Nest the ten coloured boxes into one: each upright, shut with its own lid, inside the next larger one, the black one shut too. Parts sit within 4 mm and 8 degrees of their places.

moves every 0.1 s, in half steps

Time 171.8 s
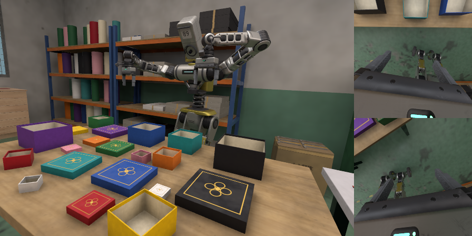C511 R408510582500600500424500566110e419467652 L534501484500600500424500566110e605441496

hold
R500504500 L500506500
R500518500e500518500 L500518500e500518500
R500536500e500536500 L500534500e500536500
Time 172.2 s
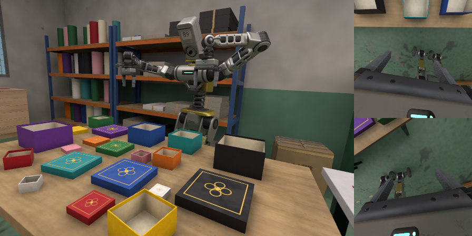C511 R408512582500600500424500566110e419468652 L534503484500600500424500566110e605442496

R500548500e500546500 L500546500e500546500
R500554500e500546500 L500554500e499546498
R500550500e500546500 L500552500e499544498
R500542500e500544500 L500542500e500542500
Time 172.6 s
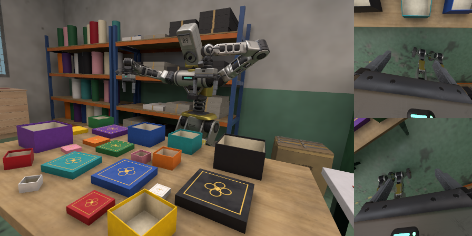C511 R408524581500600500424500566110e419478652 L534515484500600500424500566110e605452496

R500540500e500542500 L500540500e500542500
R500538500e500540500 L500538500e500542500
R500528500e500536500 L500530500e501538502
R500514500e500522500 Le499522503
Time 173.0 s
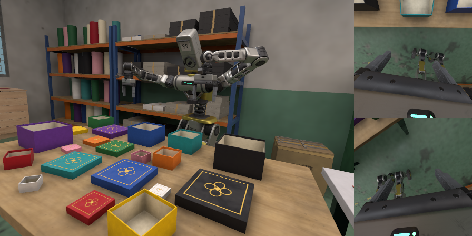C511 R408531582500600500425500566110e419487652 L534522484500600500424500565110e605461496

hold
hold
R500500500
hold
E499502
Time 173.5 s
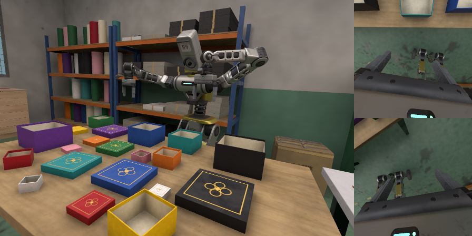C511 R408531582500600500424500566110e419487652 L534522484500600500424500565110e605461496

E489514
E476532
E468542
E474534
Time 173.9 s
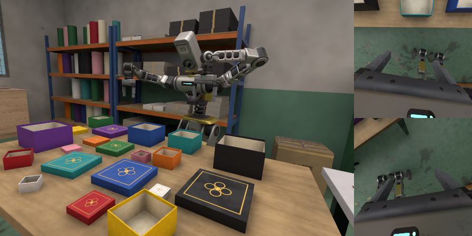C511 R408531582500600500424500566110e419488652 L534522484500600500424500566110e605461496

hold
hold
hold
hold
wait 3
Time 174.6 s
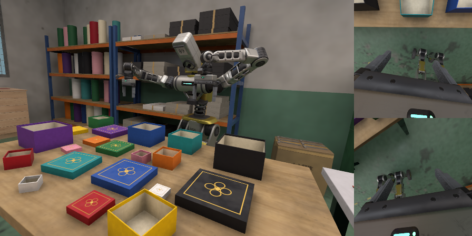C511 R408531582500600500424500566110e419488652 L534522484500600500424500565110e605461496

B506500503
B517500509
B531500515
B543501521
